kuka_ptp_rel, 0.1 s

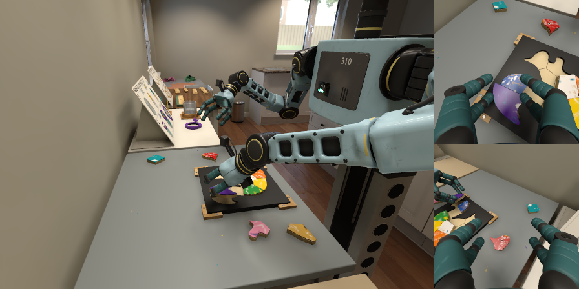R joints -15 34 21 134 68 -72 65, 447 -245 161, 63 53 -57, 64 -76 0, 79, tips 19 -48 131, 19 48 131, -19 48 131, -19 -48 131. L joints 89 53 -115 115 -110 25 -80, 474 70 65, 33 -59 -74, -87 -49 -1, 43, tips 19 29 131, 19 -30 131, -19 -30 131, -19 30 131. Torso joints 729. Base. Camera 579 593 422, -17 -90 -41, -98 18 1

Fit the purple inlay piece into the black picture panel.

R: GRIP(79.9)
L: PTP_REL {A1 0.21, A2 -0.26, A3 -0.26, A4 -0.44, A5 2.04, A6 -0.29, A7 -1.93}
